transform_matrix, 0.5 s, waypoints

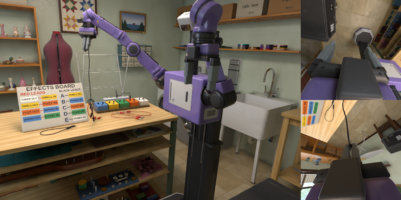R 539 -428 1391, 24 31 -92, -78 62 0, 11. L 383 394 1303, 0 0 -100, 0 -100 0, 94. Base. Camera 847 855 1413, -50 -82 -26, -86 51 3
right matrix: -0.570 -0.785 0.243 0.539 -0.722 0.620 0.306 -0.428 -0.391 -0.001 -0.920 1.391; gripper: 0.011
left matrix: 1.000 0.000 -0.001 0.383 0.000 -1.000 0.000 0.394 -0.001 0.000 -1.000 1.303; gripper: 0.094
base: 0.000 0.000 0.000

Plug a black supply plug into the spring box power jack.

right matrix: -0.570 -0.786 0.240 0.539 -0.723 0.618 0.308 -0.428 -0.390 0.002 -0.921 1.391; gripper: 0.000
left matrix: 1.000 0.001 -0.001 0.383 0.001 -1.000 0.000 0.394 -0.001 0.000 -1.000 1.304
